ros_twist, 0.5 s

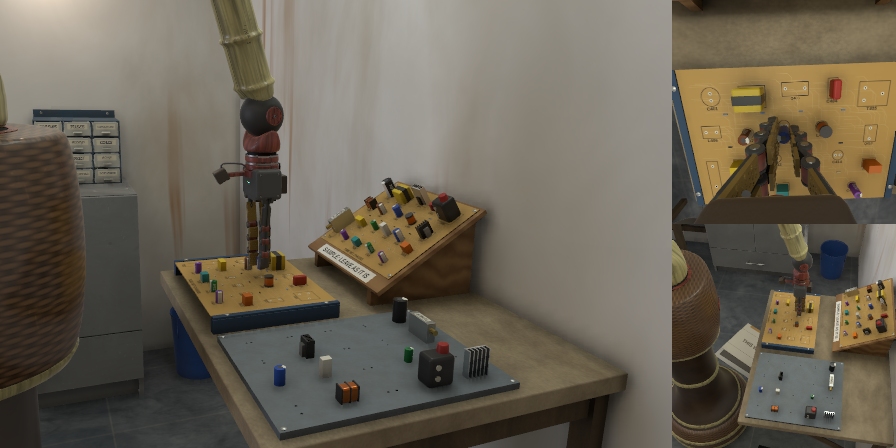R 553 -21 59, 0 -1 -100, -30 -95 1, 13. Camera -152 -984 412, 67 71 -23, 73 -68 4

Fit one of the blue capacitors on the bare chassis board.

twist: {linear: {x: 0.000, y: 0.001, z: -0.008}, angular: {x: 0.00, y: 0.00, z: 0.00}}
gripper: {position: 0.008}
